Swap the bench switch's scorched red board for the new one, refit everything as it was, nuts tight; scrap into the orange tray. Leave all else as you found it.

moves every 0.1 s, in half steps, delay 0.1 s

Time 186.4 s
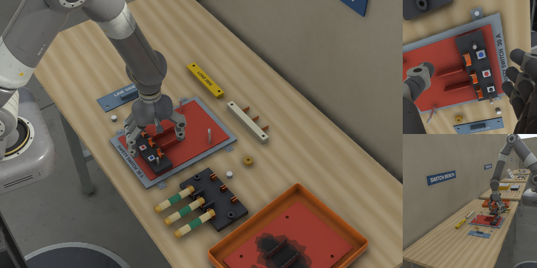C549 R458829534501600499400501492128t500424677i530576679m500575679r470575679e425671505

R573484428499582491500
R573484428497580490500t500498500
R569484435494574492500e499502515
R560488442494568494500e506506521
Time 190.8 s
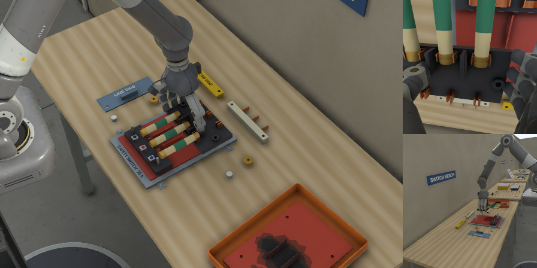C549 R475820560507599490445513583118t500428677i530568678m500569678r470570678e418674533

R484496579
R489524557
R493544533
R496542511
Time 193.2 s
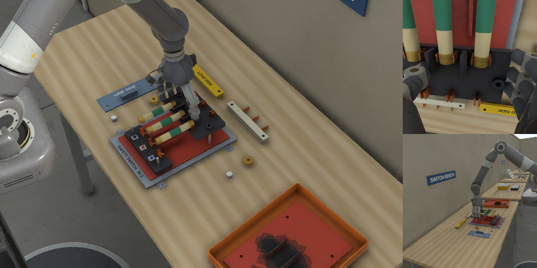C549 R471834576506599488446514583118t500428677i530569678m500569678r470570678e422686545

R500506500e499508510
R500506500e499508510
R500506500e499508508
R501504498e500506506
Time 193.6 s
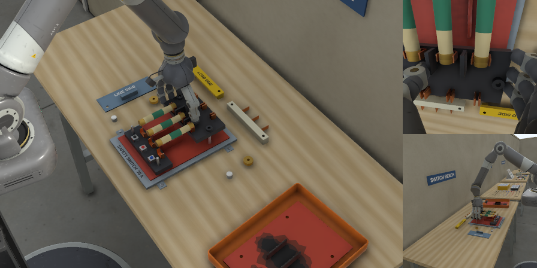C549 R472836576507599488446514583118t500428677i530569678m500569678r470570678e423688547

R499504497e500506506
R498504499e502506507
R498506499e502508507
R500506500e501508509
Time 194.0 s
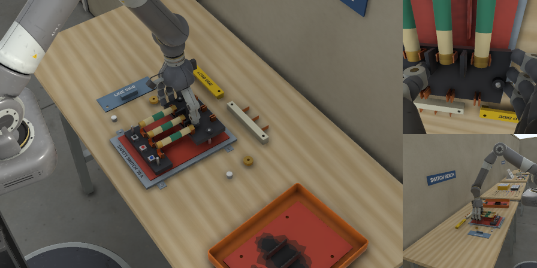C549 R472838576507599488446514583118t500428677i530569678m500569678r470570678e424689547

R498506499e499508508
R498504499e500506506
R498504499e500508506
R500504500e501508509
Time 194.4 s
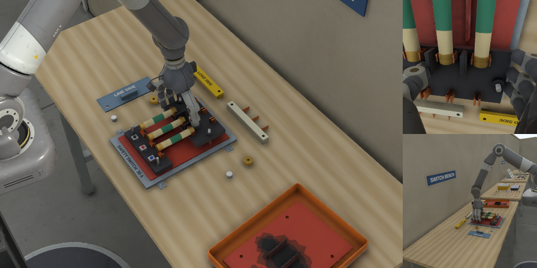C549 R471841576506599488446514583118t500428677i530569678m500569678r470570678e424691548

R500506500e501508509
R500506500e502508507
R498506499e500508506
R500504500e499506508
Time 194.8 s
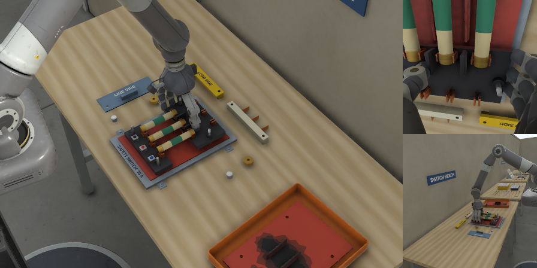C549 R471844576506599488446514583118t500428677i530569678m500569678r470570678e425692549

R500504500e499506508
R500504500e500508506
R498506499e500508506
R498506499e499508508
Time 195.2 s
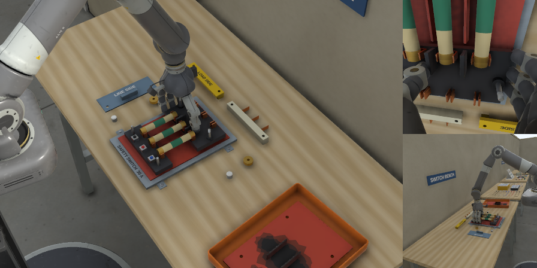C549 R471846576506599488446514583118t500428677i530568678m500569678r470570678e426694550

R500504500e499508508
R500502500e500506506
Re499506508
hold
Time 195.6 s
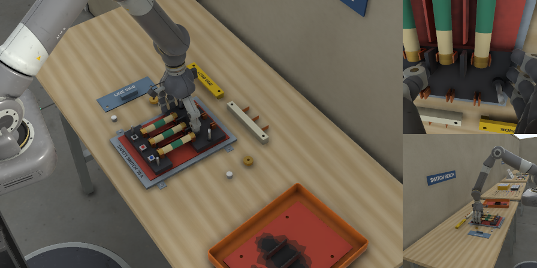C549 R472847576506599488446513583118t500428677i530568678m500569678r470570678e427695550

hold
R498506499498500499500t500524501i500486501m500486501r500486501
R498504499t500499500i500500501m500500501r500500501
Rt500499500i500502500m500502500r500502500
R500502500t500498500i500503500m500503500r500503500
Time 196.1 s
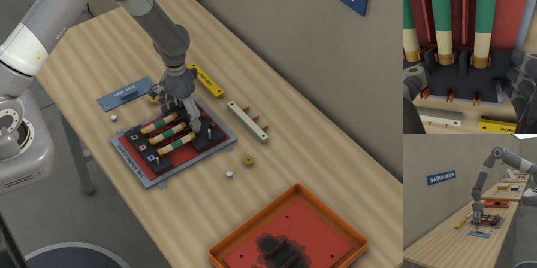C549 R471847576506599488446513583123t500425676i530570678m500571678r470571678e427695550

Rt500498501i500503500m500503500r500503500
Rt500493500i500508500m500508500r500507500
Rt500492500i500508500r500507500
Rt500495500
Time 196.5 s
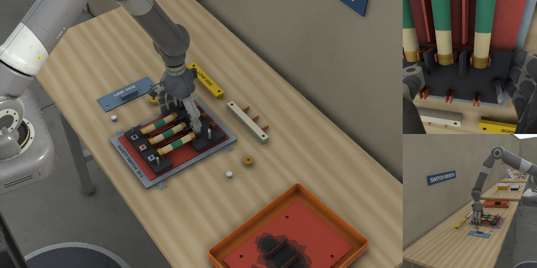C549 R472847576507599488446514583135t500419676i530577679m500577678r470577678e426695551

Rt500499500
R499498497
R498488499
R500474500
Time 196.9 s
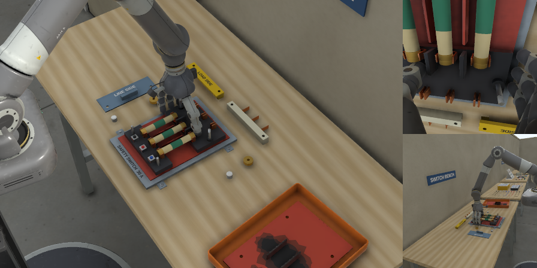C549 R471845576507599488446514583137t500418676i530579678m500579678r470579678e426694550

R500450500
R500428500
R503410499500502500500
R507406498501506503500t500505500i500497500m500496500r500496500
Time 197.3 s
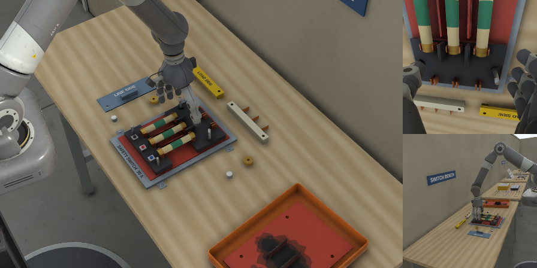C549 R472828576507599488447514584137t500418676i530579678m500579678r470579678e421685544

R519424500501516503500t500513500i500489500m500488500r500488500e481468475
R532448500501528503500e497490490
R547478503504542506500i500489500m500489500r500489500e522514497
R567502502506556506500t500505500i500489500m500489500r500488500
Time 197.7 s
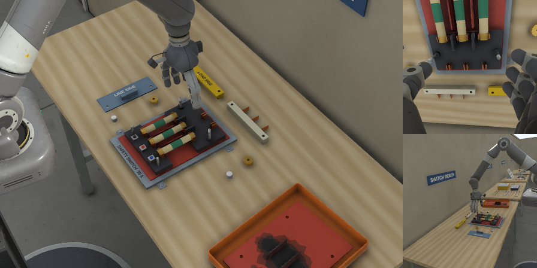C549 R478819577502599490465511593114t500430676i530568678m500567678r470568678e421681540

R583516499509570505500t500504500i500489500m500488500r500488500
R591520499513580504500t500506500i500489500m500488500r500488500
R596522499514584503500t500508500i500489500m500488500r500488500
R596522499515584501500t500509500i500489500m500488500r500488500
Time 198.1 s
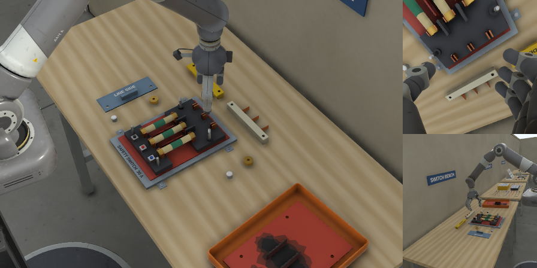C549 R497823577495600499523503597095t500435676i530555678m500553678r470553678e433693541

R589522499513582498500t500510500i500488500m500488500r500488500
R583522499512576496500t500510500i500488500m500488500r500488500
R568532500510560495500t500510500i500488500m500488500r500488500
R551548498508544494500t500510500i500488500m500488500r500488500
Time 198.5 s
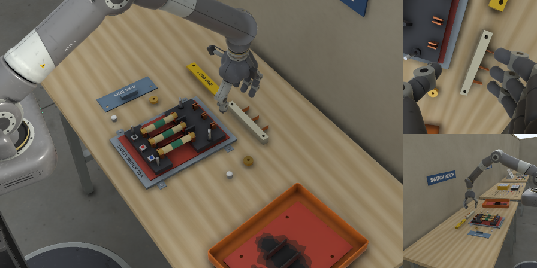C549 R517830577499600510574494567067t500447677i530540678m500537678r470537678e441704541

R530564500504528495500t500511500i500488500m500488500r500488500
R515570501501514496500t500511500i500487500m500488500r500488500
R504556501t500512500i500494500m500495500r500495500
R501534498t500512500i500494500m500496500r500495500
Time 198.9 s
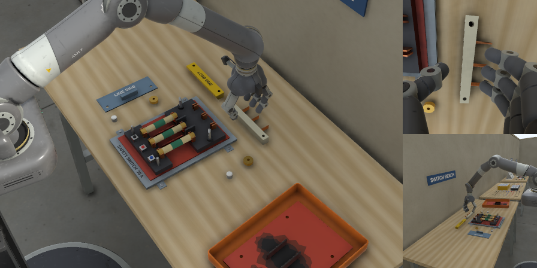C549 R520842577501599511580493559045t500457677i530528679m500526678r470526678e445714542

R501514498t500513500i500496500m500498500r500498500
Ri500499500m500499500r500499500
Rt500511497i500493498m500494498r500494498
Rt500504500i500499500m500499500r500499500
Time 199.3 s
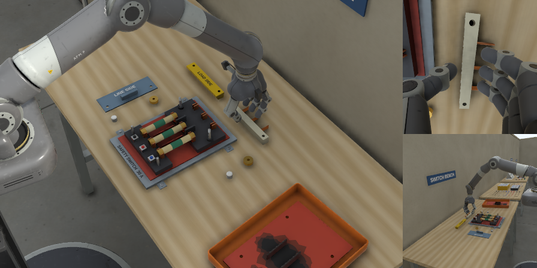C549 R520844577501599511580492559031t500470676i530524678m500524678r470524678e446715542

Rt500510497i500495499m500495499r500495499
Rt500519493i500491497m500492497r500492497
R499500502t500501500i500502500m500502500r500502500
hold
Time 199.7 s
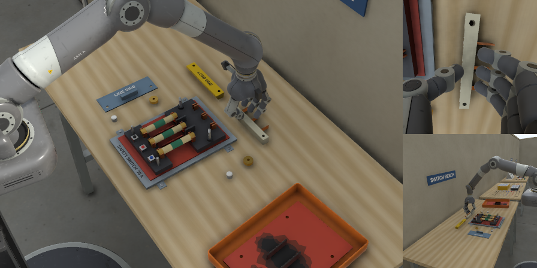C549 R520844577502599511580492559012t500483672i530518676m500518676r470518676e446715542

Rt500491504m500506502
Ri500503501r500503501
hold
hold
R500508500
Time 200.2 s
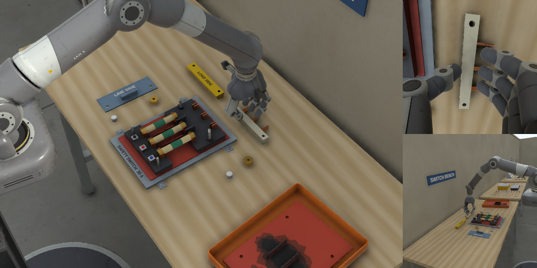C549 R520844577502599511580492559026t500474676i530524678m500524678r470524678e446715542

R500518500
R501524498
R501524498
R500518500
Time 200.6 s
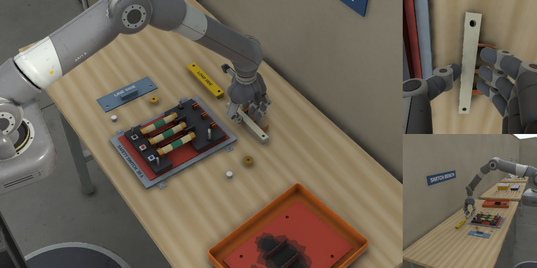C549 R520849577501599511580492559026t500474676i530524678m500524678r470524678e447718542

R500512500
R500508500
hold
R498504499500502500500
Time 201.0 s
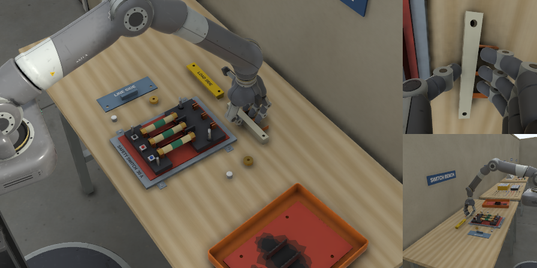C549 R520850577502599511580492559026t500474676i530524678m500524678r470524678e447719542

Rt500504500i500496500m500496500r500496500
Rt500505500i500490500m500490500r500490500
Rt500505500
Rt500500499i500495500m500495500r500495500
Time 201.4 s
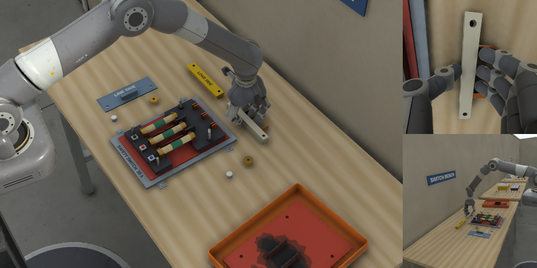C549 R520850577502599512581492559019t500476677i530519678m500518678r470517678e447719542

Rt500506498i500499499m500498499r500499499
Rt500515495i500496498m500495498r500496498
Rt500523491i500492497m500491496r500491496
Rt500525490i500489496m500488495r500489496
Rr500488496
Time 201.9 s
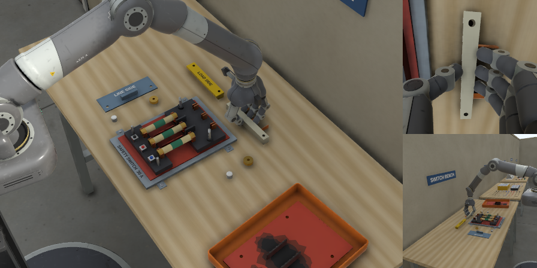C549 R520850577502599511581492559016t500478676i530518678m500517678r470517678e447719543

Rt500521491i500490496m500489496r500489496
Rt500519492i500490497r500490496
Rt500516494i500492498m500491497r500492497
Rt500517493i500492497r500491497
R500498500t500518493i500491497m500490497
R500488500t500517493
R500474500t500516494i500492498m500491497
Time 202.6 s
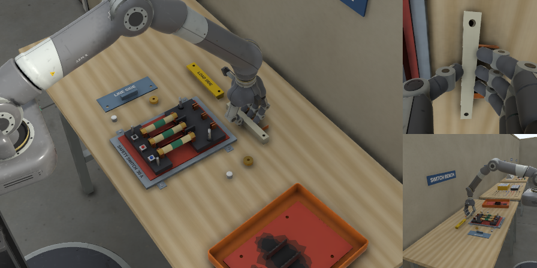C549 R520850577502599511581492559016t500478676i530518678m500518678r470517678e447718542

R492450499t500517493i500492497m500490496e482462502
R480430497t500516494r500491497e470440502
R456422498t500518493i500491497m500489496r500490497
R434428495t500521491i500490496m500488495r500489496
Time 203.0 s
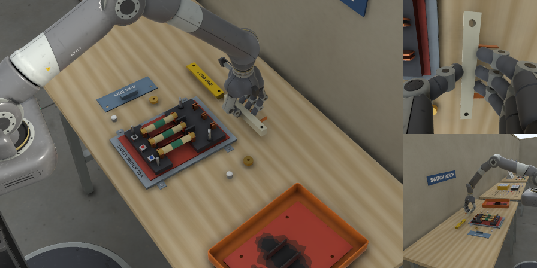C549 R515836577502599511581492559016t500478676i530518678m500518678r470517678e441706542

R420438494500502500500t500523490i500488496m500487495r500488495
R411448493
R407452494497502501500
R410454493
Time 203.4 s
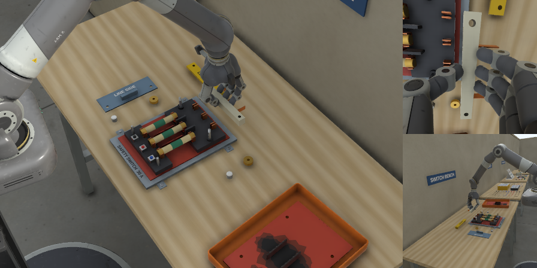C549 R496824575503599511581491557016t500478676i530518678m500517678r470517678e428687540

R420470494499502502500
R432490494
R451522496
R469544498
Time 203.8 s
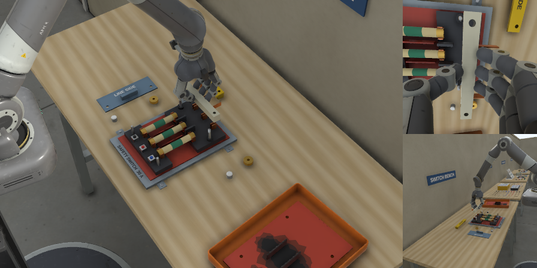C549 R481822574503599511582491557016t500478676i530518678m500517678r470517678e420679538

R487544500
R498530499
R500514500
R498502499
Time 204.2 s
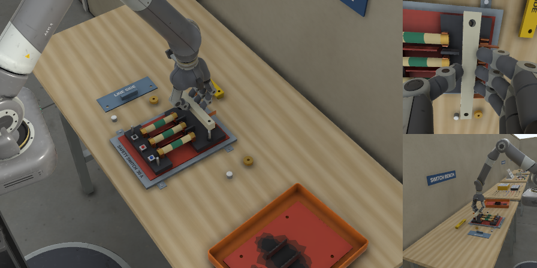C549 R479829574502599511582492557016t500478676i530518678m500517678r470517678e423683540

hold
hold
R501500498
R501502498501502498500
R500506500501502496500
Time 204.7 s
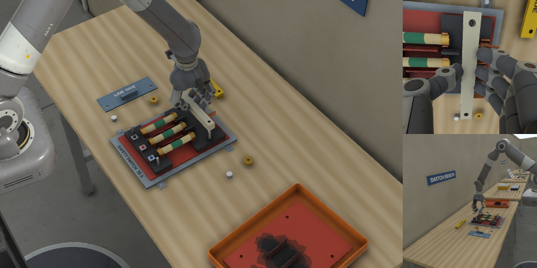C549 R479829574503599511582491556016t500478676i530518678m500517678r470517678e423683540

R498508499
R499508497
R501508498
R502508501
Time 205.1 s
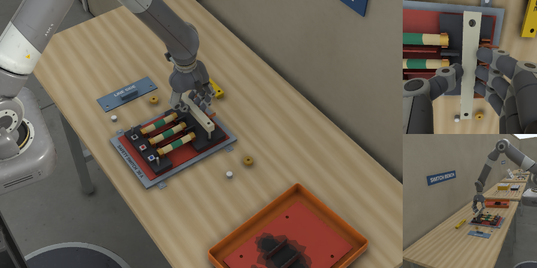C549 R479831573504599512582490556016t500478676i530518678m500517678r470517678e423683540

R499508502
R500508500
R500510500
R500510500
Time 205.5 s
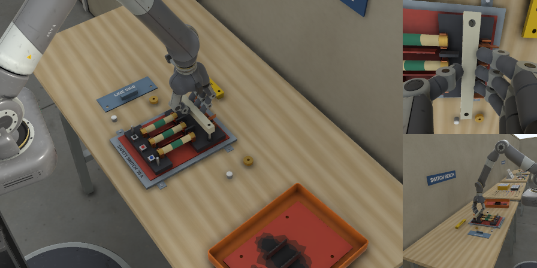C549 R479833574504599512582490556016t500478676i530518678m500517678r470517678e424685541

R500510500
R500508500
R500508500
R500510500
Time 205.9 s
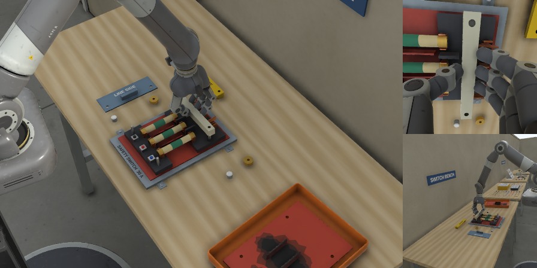C549 R479836574504599512582490556016t500478676i530518678m500517678r470517678e426686541

R500510500
R500510500
R501508498
R501508498
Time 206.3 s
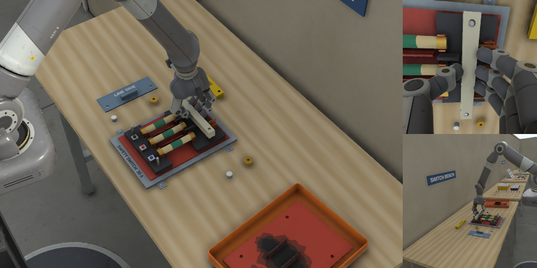C549 R479838574504599512582490556016t500478676i530518678m500517678r470517678e427687542

R500510500
R500510500
R502508501
R500508500
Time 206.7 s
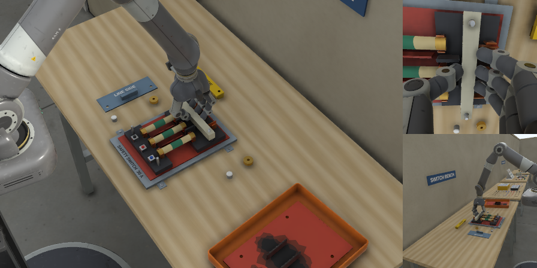C549 R479841574504599512582490556016t500478676i530518678m500517678r470517678e428689542

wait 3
Rt500511496i500494498m500493498r500494498
R500500500t500499500i500499500m500499500r500499500
Rt500498500i500501500m500501500r500501500
R500500500t500498500i500503500m500503500r500503500
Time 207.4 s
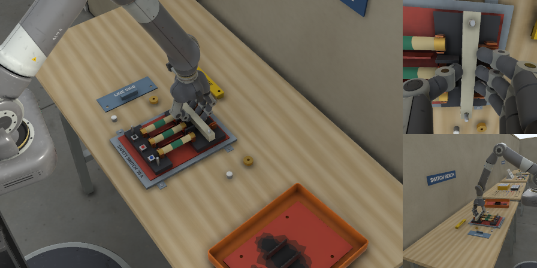C549 R479841574504599512582490556020t500476676i530519678m500519678r470518678e428689542

Rt500497500i500504500m500504500r500504500
hold
hold
hold
R500488500
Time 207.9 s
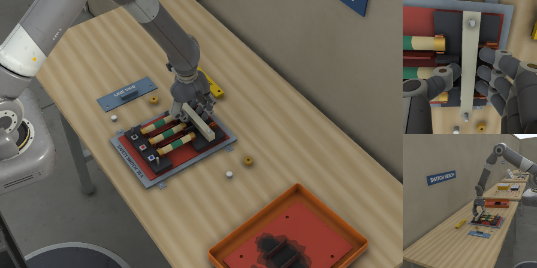C549 R479841574504599512582490556025t500473676i530522678m500522679r470522678e428689542

R500472500
R499448502500498500500t500501500i500501500m500502500r500502500
R502432507500494500500t500498500i500504500m500505500r500505500
R504436518497482501500t500489500i500513500m500513500r500513500e468472500
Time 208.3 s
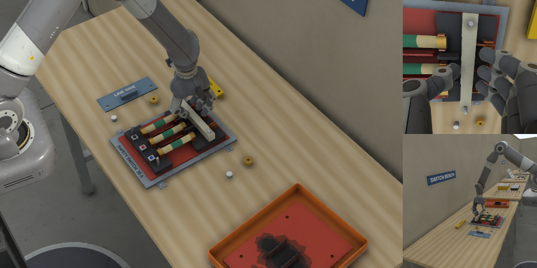C549 R479830574504599512581490558027t500473676i530523678m500524679r470523678e423683540

R507450534496468501500t500481500i500520500m500520500r500520500
R511472554496452501500t500474500i500526500m500525500r500526500
R515492568496438501500t500472500i500527500m500527500r500528500
R517504580494426500500t500471499i500528499m500528499r500528499
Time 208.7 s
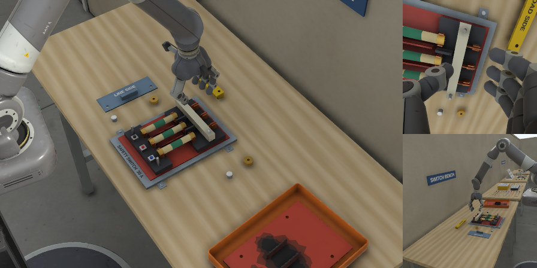C549 R481823583501599510561492579068t500454676i530545679m500545679r470545679e423684543

R520506591494418498500t500473499i500528499m500528499r500528499
R518508597494416498500t500469499i500526500m500523500r500525500
R517508592495416496500t500473499i500523499m500528497r500523499
R517506588496420494500t500473494i500526492m500527492r500526492
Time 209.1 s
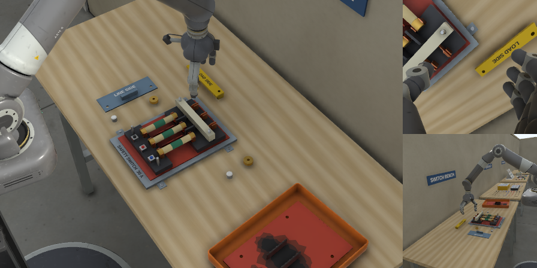C549 R485825606497600503494497600143t500416676i530583678m500582678r470583678e429697550

R517508582497426495500t500476489i500524488m500525488r500525488
R512522565499440496500t500481490i500518490r500518490
R510540546499456496500t500486491
R507558528501474498500t500493496
